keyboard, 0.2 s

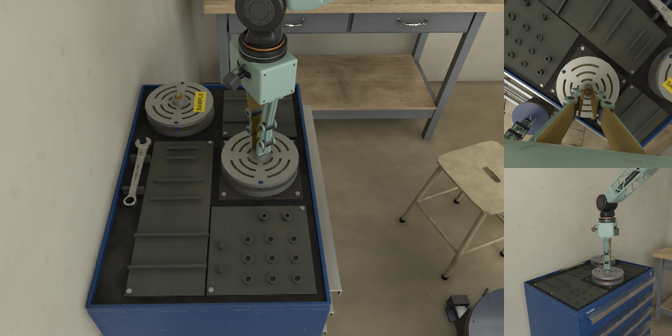R 20 675 687, 0 100 0, -50 0 86, 16. Camera 763, 0 74 67, 100 0 0

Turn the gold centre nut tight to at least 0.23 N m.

> e18 x8
